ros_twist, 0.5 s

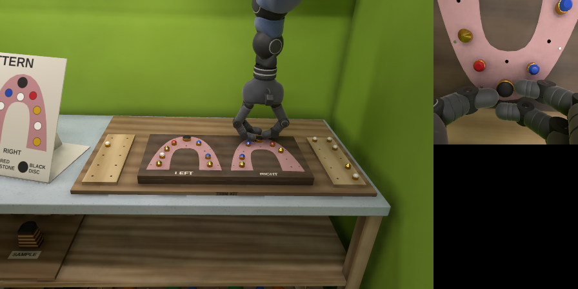R 871 -226 45, 0 0 -100, -42 91 0, 7, tips 0 -21 159, 15 20 161, -15 -2 154. Base. Camera 9 -442 484, 82 33 -47, 39 -92 4

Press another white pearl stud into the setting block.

twist: {linear: {x: 0.032, y: -0.091, z: 0.045}, angular: {x: 0.00, y: -0.01, z: 0.31}}
gripper: {position: 0.025}
thumb: {thumb_x: 0.000, thumb_y: -0.005, thumb_z: 0.000}
index: {index_x: 0.000, index_y: 0.001, index_z: 0.000}
middle: {middle_x: 0.000, middle_y: 0.043, middle_z: 0.010}
cmd_vel: {linear: {x: 0.000, y: 0.000}, angular: {z: 0.000}}
